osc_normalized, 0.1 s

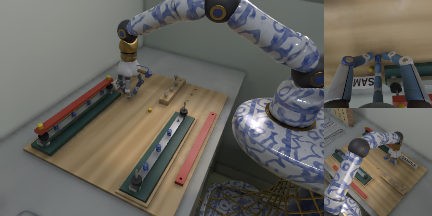R 645 77 33, 0 0 -100, 59 81 0, 24, tips 0 -21 147, 17 10 147, -17 10 147. Base. Camera 217 749 564, 31 -73 -61, -90 -43 6

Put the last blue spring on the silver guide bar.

[0.000, 0.000, 0.000, 0.000, 0.000, 0.000, 0.76, 0.000, 0.036, 0.000, -0.026, -0.019, 0.000, 0.023, -0.016, 0.000, 0.000, 0.000, 0.000]
